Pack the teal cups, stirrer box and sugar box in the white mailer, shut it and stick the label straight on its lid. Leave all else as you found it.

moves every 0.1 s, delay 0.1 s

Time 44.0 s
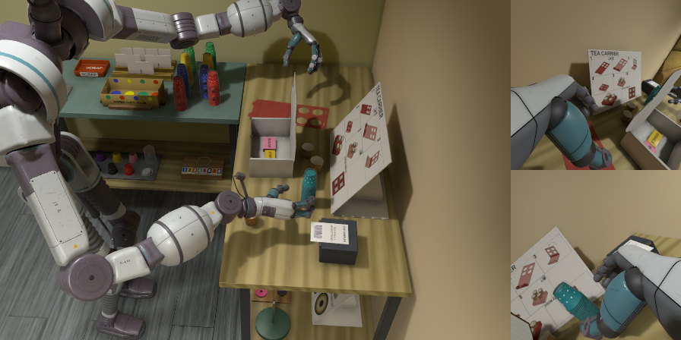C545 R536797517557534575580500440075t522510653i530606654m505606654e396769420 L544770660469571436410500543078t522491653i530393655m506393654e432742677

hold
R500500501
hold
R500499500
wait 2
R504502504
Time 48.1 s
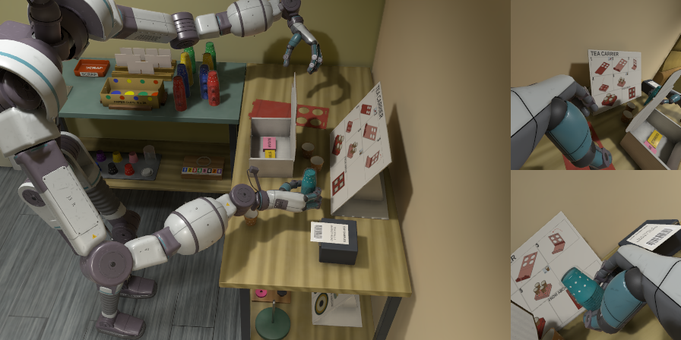C545 R546803529557534575580500440045t522524653i530589655m506589654e405774434 L544770661469571436410500543078t522491653i530393655m506393654e432741677

Rt500509499i500493499m500496500
hold
hold
Rm500497499
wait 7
R499497500
R499492500
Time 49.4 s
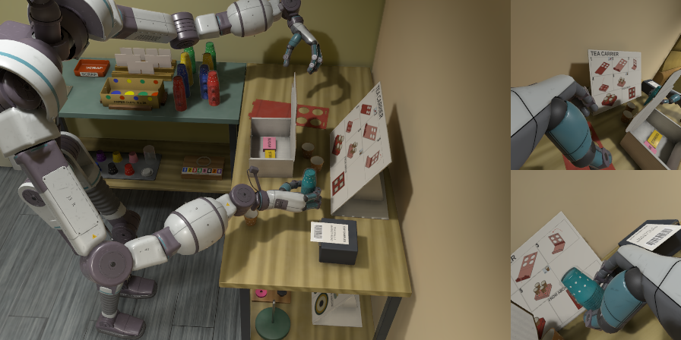C545 R546802529557534575580500440043t521524653i530588655m506588654e405774434 L544771661469571436410500543078t522491653i530393655m506393654e432741677

R499484499498500501500
R498476498495499502500e514478480
R493466496490498503500e519466470
R485458493486498505500e520456464
R479454494483497506500e520452464
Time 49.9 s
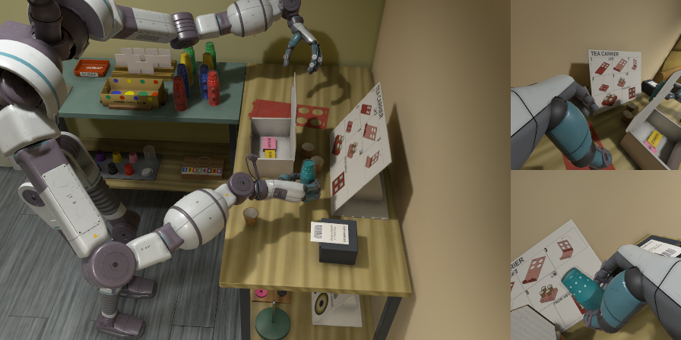C545 R542788527554546571581495441043t521524653i530588655m506588654e412761422 L544771661469571436410500543078t522491653i530393655m506393654e432741677

R476455498482496506500t501510499e520454471
R474461504482496506500e520460480
R474465509482496506500e522465489
R475473514481496506500e524471497
R477480519481495506500e527477506
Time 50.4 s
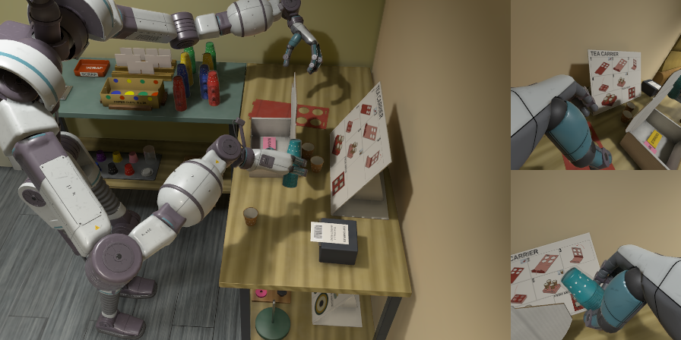C545 R528770529545572554585485450043t521524653i530588655m506588654e423742414 L544770661469571436410500543078t522491653i530393655m506393654e432741677

R479485524482495505500e530481514
R481489528482495505500
R483495532482495506500
R485499536482495506500
R487504539482495506500e537490542
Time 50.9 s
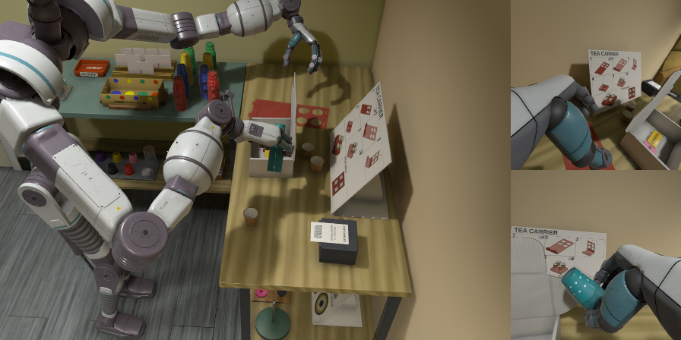C545 R518766541534588533590479462043t521524653i530588655m506588654e435736422 L544770660469571436410500543078t522491653i530393655m506393654e432742678

R490507540482495506500e537488546
R493510541482495506500e534490551
R495513543482495506500e531492554
R497515544483495506500e528492557
R499517544483495506500e524492559
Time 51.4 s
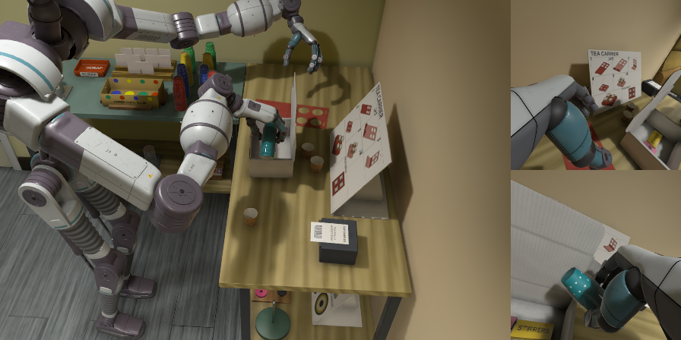C545 R513773564522598502596479480043t521524653i530588655m506588654e456730454 L544771660469571436410500543078t522491653i530393655m506393654e432741677

R501518544483494506500e521493561
R502518544483494506500e517492562
R504518542484495505500e512493561
R505516539485495505500e508493557
R504514530489496504500e504495546
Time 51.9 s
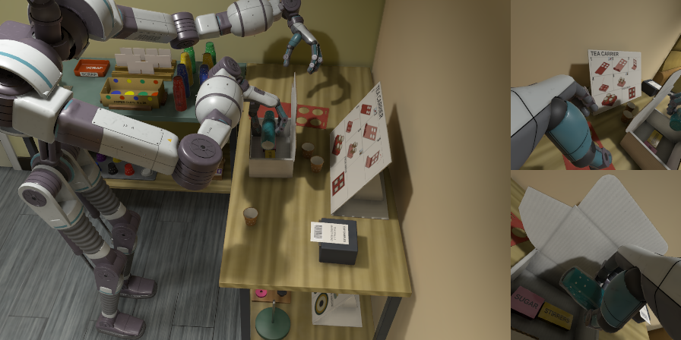C545 R514782585513595472599485495043t521524653i530588655m506588654e464726487 L544770661470571436410500543078t522491653i530393655m506393654e432741677

R503510520493498503500e502497530
R503503510496499501500
R500502503
hold
R500500499
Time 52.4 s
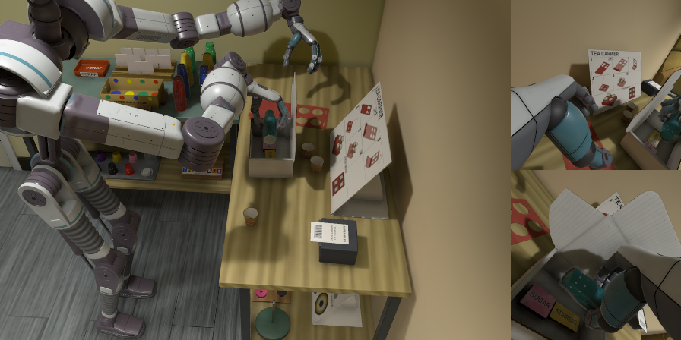C545 R515785590511593465599488498043t521524653i530588655m506588654e465725496 L544770660469571436410500543078t522491653i530393655m506393654e432741677

hold
R500504500
R500510500
R501520500t502510499i499494499e493517500
R501531500e487529501
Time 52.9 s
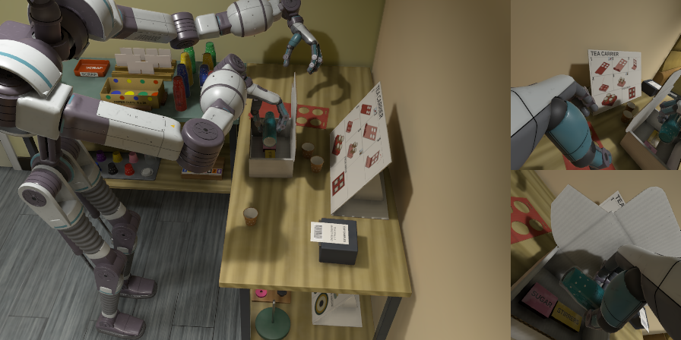C545 R515789590511593465599488498043t522524653i530588655m506588654e464729496 L544770661469571436410500543078t522491653i530393655m506393654e432741677

R500538500e486530502
R500538499e484532502
R500532500e484529502
R499523500e489519501
R500513500t500505499i500497499m500499499
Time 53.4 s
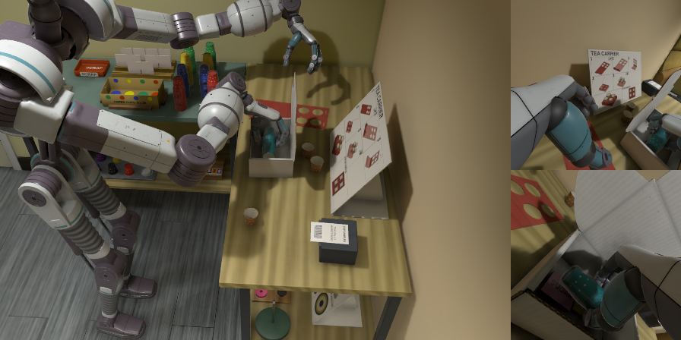C545 R515806590510593465599488498043t522524654i529588655m506588654e457742497 L544771661469571436410500543078t522491653i530393655m506393654e432742677

R500509500500499500500t499500500i500499500m500499500
R499507500t500499500i500501500m500501500
hold
Rt500499500i500501500m500502500
Ri500501500
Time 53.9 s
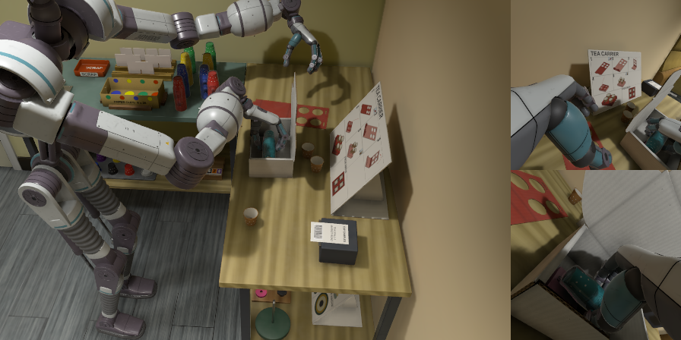C545 R515810590511593466599488499047t522522654i529590655m506590654e455745498 L544770661469571436410500543078t522491653i530393655m506393654e432741677

Rt500495500i500505500m500505500
Ri500507500m500506500
Rt500498500i500505500
Rt499500500
R500500500
hold
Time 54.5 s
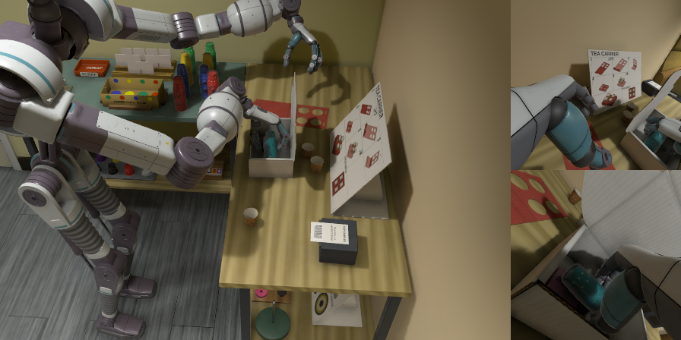C545 R515810590511593466599488499057t521519654i529596655m506596654e455745498 L544770661469571436410500543078t522491653i530393655m506393654e432741677

Rt500501500i501500500
Le499497503
Le497491509
Le495486513
Le495484514
Le496484513
